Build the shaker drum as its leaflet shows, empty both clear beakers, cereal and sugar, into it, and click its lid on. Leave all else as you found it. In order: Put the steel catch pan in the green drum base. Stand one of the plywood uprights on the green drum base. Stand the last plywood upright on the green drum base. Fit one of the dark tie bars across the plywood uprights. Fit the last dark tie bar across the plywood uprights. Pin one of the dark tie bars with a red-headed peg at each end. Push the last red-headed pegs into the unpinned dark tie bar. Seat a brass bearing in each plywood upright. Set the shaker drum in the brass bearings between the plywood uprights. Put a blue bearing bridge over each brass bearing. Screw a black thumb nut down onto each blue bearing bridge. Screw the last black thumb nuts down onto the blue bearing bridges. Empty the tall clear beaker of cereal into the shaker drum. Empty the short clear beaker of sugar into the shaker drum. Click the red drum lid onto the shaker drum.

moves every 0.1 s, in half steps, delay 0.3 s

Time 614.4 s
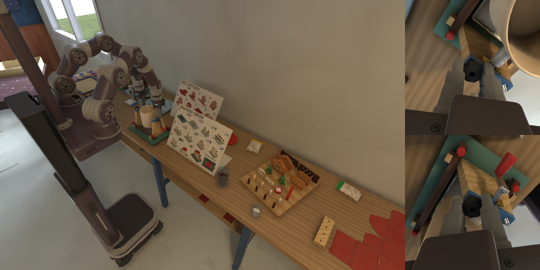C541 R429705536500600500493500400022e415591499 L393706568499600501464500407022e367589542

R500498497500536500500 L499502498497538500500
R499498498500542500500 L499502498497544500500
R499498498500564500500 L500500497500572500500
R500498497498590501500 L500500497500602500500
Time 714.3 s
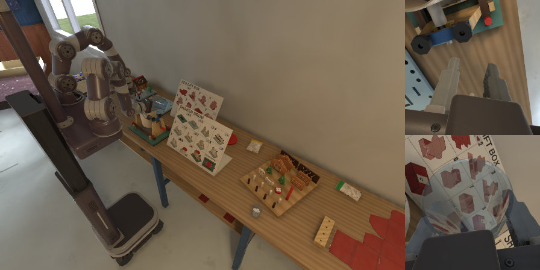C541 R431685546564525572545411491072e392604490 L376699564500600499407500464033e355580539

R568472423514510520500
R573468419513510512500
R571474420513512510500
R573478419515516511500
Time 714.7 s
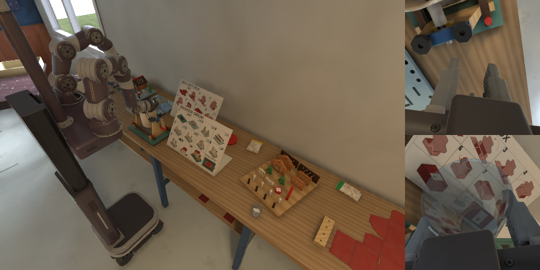C541 R439682537559535573566427481072e400596483 L376699564500600499407500464033e355580539

R575482418516518513500
R575488415517520514500
R575494415519522516500
R576496414520524517500
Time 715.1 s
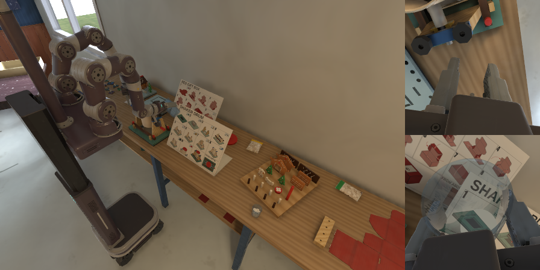C541 R457677517563533570570438466072e415590469 L376699564500600500407500464033e355580539

R575498415517524517500
R575498415516524518500
R573498414516524518500
R573498414516526518500
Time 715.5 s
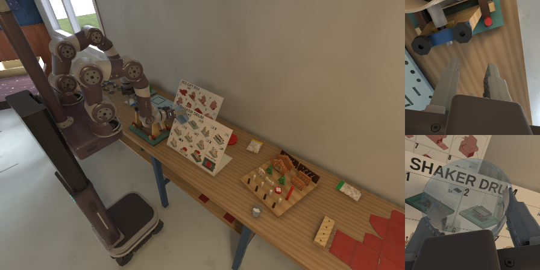C541 R474677499570533564571454446072e427590457 L376699564500600500407500464033e355580539

R573500414514528520500
R573500414511528519500
R573502414511526519500
R575506415510526518500
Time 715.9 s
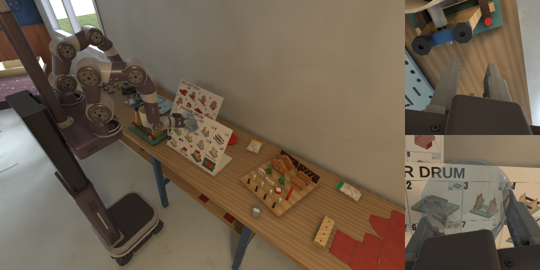C541 R490677480576537554565471429072e434588445 L376699564500600500407500464033e355580539

R572518415510526518500
R566532420509524516500
R560550428505520515500e518516484 Le505496506
R555564435503516513500e536558472
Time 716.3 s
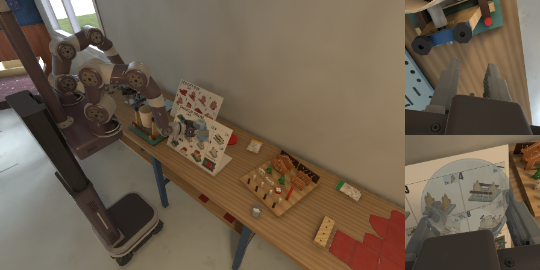C541 R506679462579544543553487416072e440589436 L376699564500600500407500464033e355580539

R547578444504514507500e546570474 Le501502502
R541586449502512506500
R538588452501510507500
R536588453501510507500
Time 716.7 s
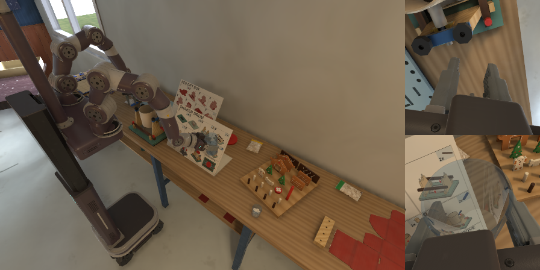C541 R518691448579549536545494411072e446596430 L376699564500600500407500464033e355580540

R538588455501510507500
R536586456500510506500
R530582464500508506500
R522576473501506504500
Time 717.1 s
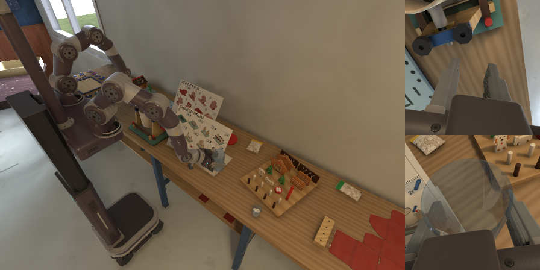C541 R528713436579554531537499407072e456619423 L376699564500600500407500464033e355580540

R510558487
R500536497
R498516501
hold
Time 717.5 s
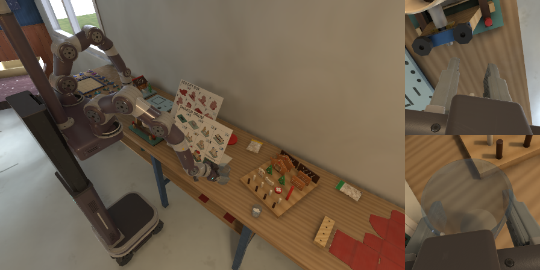C541 R534730429578556528534501406072e459636420 L376699564500600500407500464033e355580540

R497498503
hold
hold
hold
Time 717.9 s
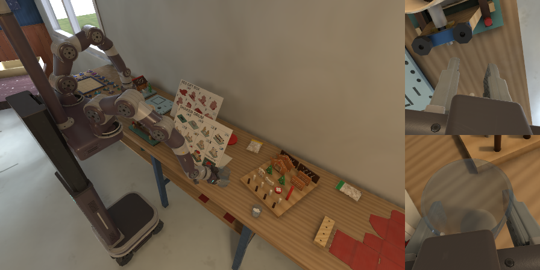C541 R534732429578556528533500406072e458638420 L376699564500600500407500464033e355580540

R497496503
hold
R496496501
hold
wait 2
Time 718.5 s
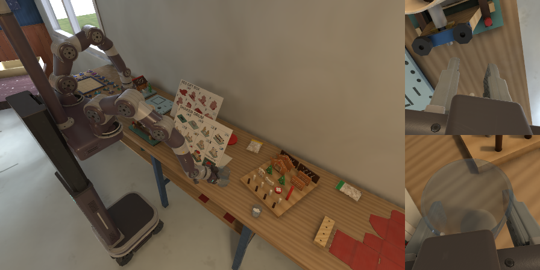C541 R534732430578556528533500406072e458638420 L376699564500600500407500464033e355580540

R497500500
R497504500
R497506500
R497508500
R497506500
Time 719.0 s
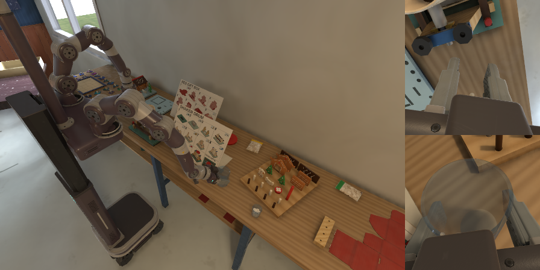C541 R534733430578556528533500406072e458639420 L376699564500600500407500464033e355580540

R497506500
R497496500
hold
hold
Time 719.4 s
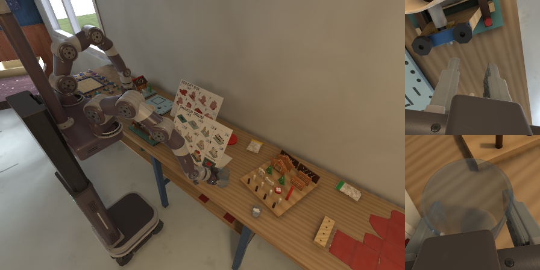C541 R534734430578555528533500406072e458641420 L376699564500600500407500464033e355580540

R497498500
hold
hold
R497496500500500500522
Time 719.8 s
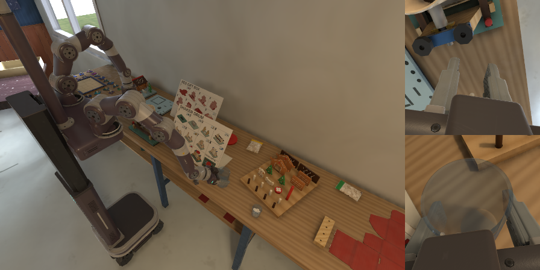C541 R534734430578556528533500406072e458640420 L376699564500600500407500464033e355580540

hold
hold
R497498500
hold
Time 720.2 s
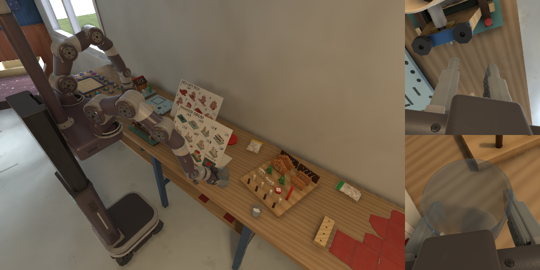C541 R534734430578556528533500406089e458640420 L376699564500600500407500464033e355580540

hold
R483488496 L497484500
R467476489 L497470500
R449460480 L496470498
R437450475 L496476498
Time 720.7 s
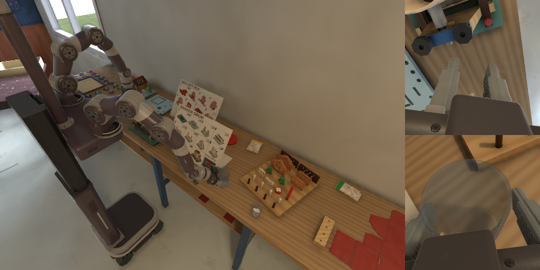C541 R533733430578556528533500406094e458639420 L376698564500600500407500464033e355579539

R442450463498500501500 L497486500
R455458447498500504500 L497494500
R460476432498500504500
R461492418500500506500
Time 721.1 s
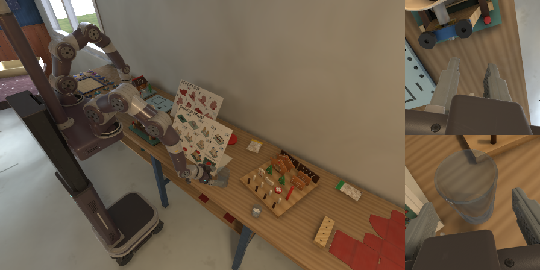C541 R521724424578556527533500406094e454627415 L376692564500600500407500464033e353575537

R464498412497500508500
R475500416496500511500
R511504448496500511500
R541508483496500511500
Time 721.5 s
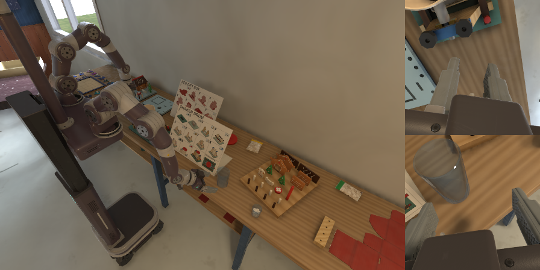C541 R513722407575561526533500406094e450622402 L376692564500600500407500464033e353575537

R537514500497500508500
R515518503
R503512500
hold
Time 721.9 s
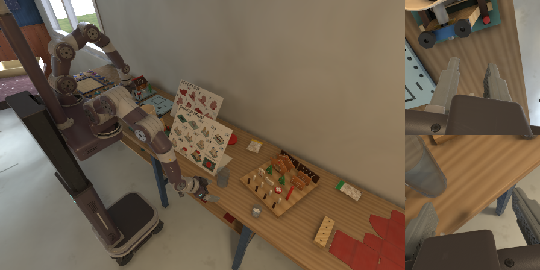C541 R518723400571566525534500406094e451622400 L376692564500600500407500464033e353575537

hold
hold
hold
hold
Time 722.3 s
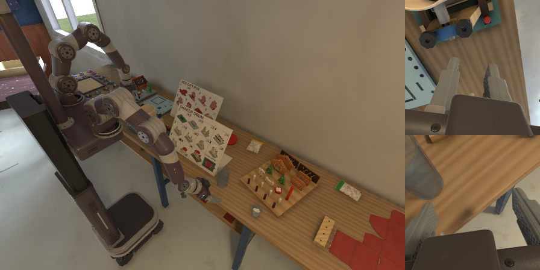C541 R519726400570567525533500406094e453625400 L376692564500600500407500464033e353575537

L497500503
hold
hold
hold
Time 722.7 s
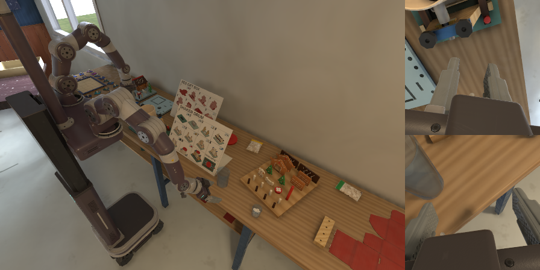C541 R519726400570567525533500406094e453625400 L376693564500600500407500464033e353575537

B501496500
B505485500
B511471500
L507498496 B515460500
B517453500
